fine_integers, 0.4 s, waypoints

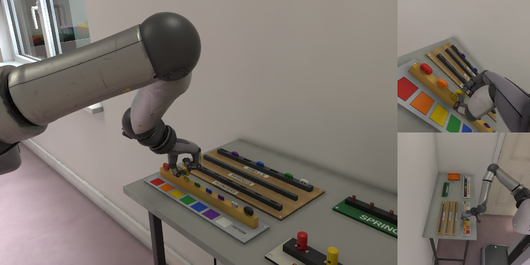R 461 -82 826, 10 0 -99, 99 -4 10, 0, tips 15 29 91, 16 46 92, 6 36 57, -8 35 50. Base. Camera 8 -771 1265, 54 75 -38, 80 -60 -5
46123,-8164,82621,22132,21319,1160,0,1464,2940,9060,1554,4559,9217,557,3646,5703,-804,3496,5037,0,0,0

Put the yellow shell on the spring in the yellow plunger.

46146,-8158,82081,22132,21285,1164,0,1513,3310,8911,1575,4288,9075,552,3647,5748,-802,3498,5028,-1,11,3
